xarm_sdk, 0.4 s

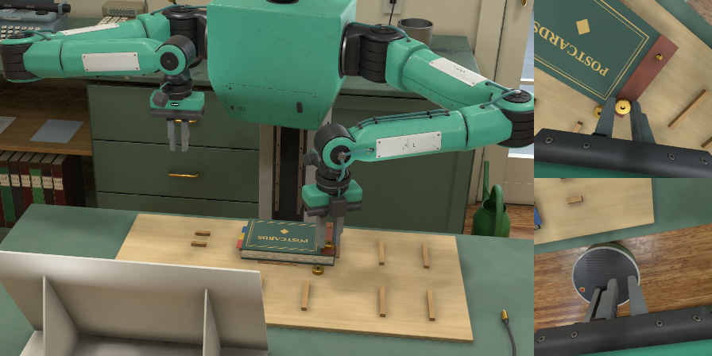R 381 -141 153, -1 0 -100, 18 -98 0, 15. L 518 234 57, 0 -1 -100, -55 84 -1, 21. Base. Camera 1910 500 915, -86 -24 -45, -28 96 2
right.set_servo_cartesian([381.4, -141.5, 153.5, 180.0, 0.3, 10.3])
right.set_gripper_position(117)
left.set_servo_cartesian([518.1, 234.4, 56.9, -179.5, 0.0, -146.7])
left.set_gripper_position(165)
base.move(0.0, 0.0, 0.0)

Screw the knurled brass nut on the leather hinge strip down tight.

right.set_servo_cartesian([381.3, -141.6, 153.2, 180.0, 0.3, 10.3])
left.set_servo_cartesian([518.4, 234.4, 56.8, -179.8, 0.5, -200.9])
left.set_gripper_position(0)
base.move(0.1, -0.1, 0.0)
